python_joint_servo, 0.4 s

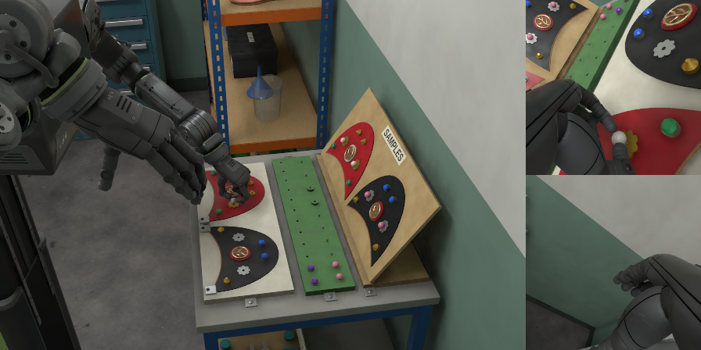R joints 37 122 -8 118 116 -70 20, 365 -389 546, 0 0 -100, 100 0 0, 81, tips 13 -10 103, 18 89 104, 3 90 105, -11 90 102, -24 88 86. L joints -8 51 -33 114 22 -41 23, 372 224 15, 0 0 -100, -91 41 0, 8, tips 15 -23 90, 15 -50 92, 6 -38 53, -8 -36 47, -19 -35 43. Torso joints 904. Base. Camera 517 -872 923, -5 80 -60, 100 5 -2
right.servo_j([0.649, 2.122, -0.145, 2.053, 2.025, -1.215, 0.357])
right.gripper.move(0.081)
right.move_thumb(0.013, -0.010, 0.103)
right.move_index(0.018, 0.089, 0.104)
right.move_middle(0.003, 0.090, 0.105)
right.move_ring(-0.011, 0.090, 0.102)
right.move_little(-0.024, 0.088, 0.086)
left.servo_j([-0.144, 0.898, -0.568, 1.985, 0.389, -0.711, 0.407])
left.gripper.move(0.008)
left.move_thumb(0.015, -0.023, 0.090)
left.move_index(0.015, -0.050, 0.092)
left.move_middle(0.006, -0.038, 0.053)
left.move_ring(-0.008, -0.036, 0.047)
left.move_little(-0.019, -0.035, 0.043)
torso.move(0.904)
base.move(0.000, 0.000, 0.000)

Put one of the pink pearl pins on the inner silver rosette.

left.servo_j([-0.144, 0.917, -0.557, 2.023, 0.400, -0.737, 0.418])
left.gripper.move(0.018)
left.move_thumb(0.014, -0.018, 0.090)
left.move_index(0.014, -0.061, 0.091)
left.move_middle(0.006, -0.036, 0.061)
left.move_ring(-0.008, -0.034, 0.055)
left.move_little(-0.018, -0.033, 0.047)
